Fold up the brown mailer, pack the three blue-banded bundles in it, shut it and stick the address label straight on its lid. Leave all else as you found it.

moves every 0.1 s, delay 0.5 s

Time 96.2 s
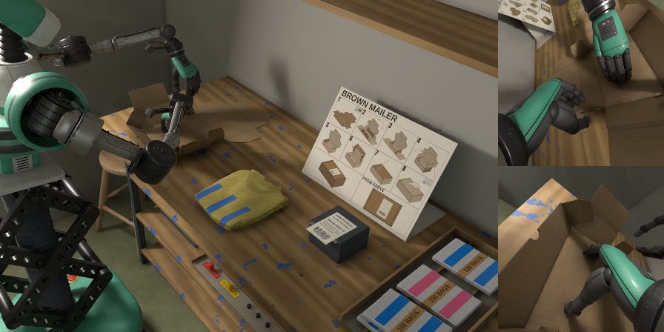C536 R438769661501600499456501590096t515484620i521611621m503617619r487614617l472611597e441723559 L443747707487599511426483565033t515477624i521429625m504429625r488429621l472426609e356701694

L502509499i500505500m500506500r500505500l500505500
L502506499t500497501i500505500m500506500r500505500l500505500
Lt500497501i500505500m500506500r500505500l500506500
L502501500t500496500i500505500m500506500r500505500l500506500
Lt500494500i500505500m500506500r500505500l500506500
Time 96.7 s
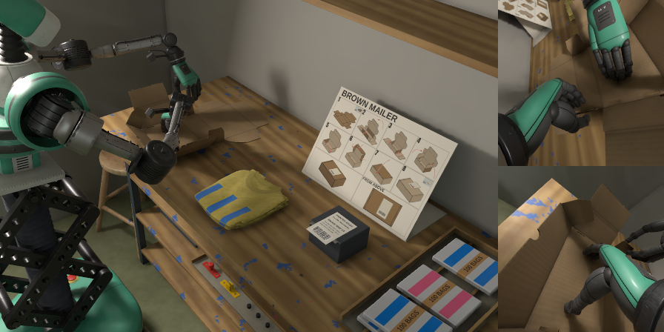C536 R438769661501600499456501590096t515485620i521611621m503617619r487614617l472611597e441723559 L444754707487599511426483565024t515473624i521434625m504435626r488433621l472431609e357704692

L502501500t500494500i500505500m500506500r500505500l500506500
Lt500494500i500505500r500505500l501506500
Lt500499499i500506500m500501499r499500500l501505500
L500501500501501499500t501487496i500505498m500504498r500502499l500506500
L493499496503505497500t503470488i499512494m501509496r500505498e483504511
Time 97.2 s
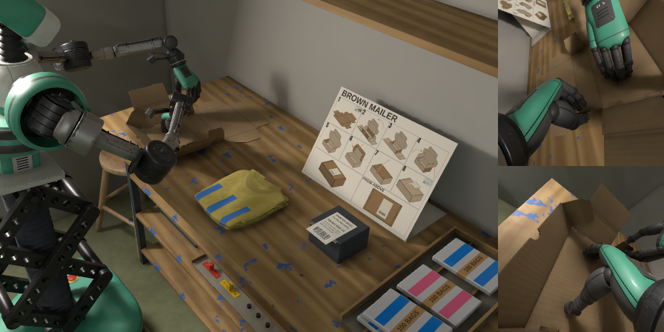C536 R438769661501600499456501590096t515485620i521611621m503617619r487614617l472611597e441723559 L444755706487599511426483565011t515469625i521441626m504444626r488441622l472440609e357705692

L486496491506510494500t506458478i499517490m501513493r501507497
L480497488507513492500t507459476i499517490m501516491r501508497
L479500487507514492500t507459477i499518490m502517491l501501500
L478504487507512492500t507461477i499520489
L479508487506510493500t507461477
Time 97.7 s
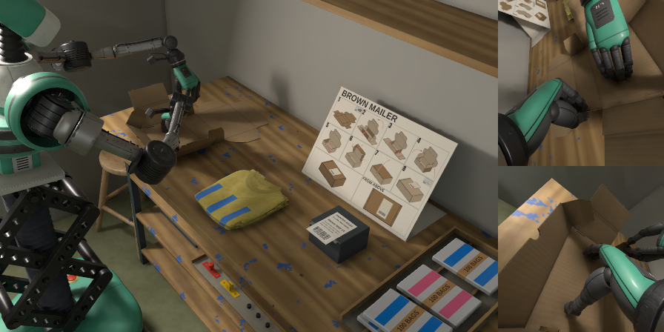C536 R438769661501600499456501590096t515485620i521611621m503617619r487614617l472611597e441723559 L444755705488599513427483566001t514465625i521450624m504447626r487443622l472449610e357705692

L479512488505508494500m502514492r501502499
L479516488504507494500
L480520489503506495500
R502509497t501510503i499493502m499491503r500493504l500494505 L483523491503505496500t507460476i498522488m503511495r500499501
R504495496t501525505i499486504m499487504 L488525495502503497500r500501500
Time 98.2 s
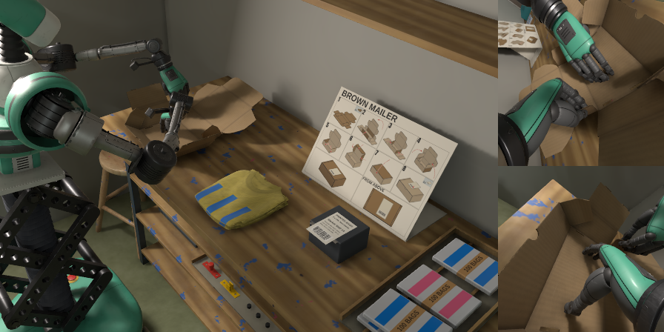C536 R437769661501600499456501590096t515485620i522611621m505618619r487614617l472611597e441723559 L436754700507596527440483578000t514461624i521450624m503449625r488449620l473451610e341710699

R505479494t502541504i499477506m500482505 L493525498501501499500
R506463494497500499500t502537501i499480504m500485503 L497520501500500500500t506460476i499521489
R504454493t501529498i500483503m500488503r500495501l501496502
R504451490498499499500t501519500i500486503m500488503r500491500l501494504
R504451488498498500500t499459499i501503499m500494501r500496500l500497502
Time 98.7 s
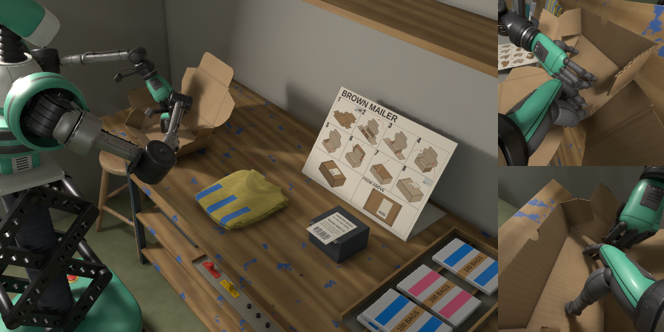C536 R437769661501600499456502590096t514487621i521610621m504618619r487611619l471608599e441723559 L428758694522592533446483583000t515461624i521449625m502451624r488450620l473451610e326714702

R505451488498498500500t499458501i501505498m500493500r500494500l500495503
R504457486498498500500t499471498i500507497m500490499r500490500l500492504
R503476473498497499500t500501498i500497499m500488500r500488500l500491504
R501496464498496500500t500508499i500491499m500488500r500488500l500491503e504495468
R500505473499497500500t500508499i500489500m500488500r500488500l500490501
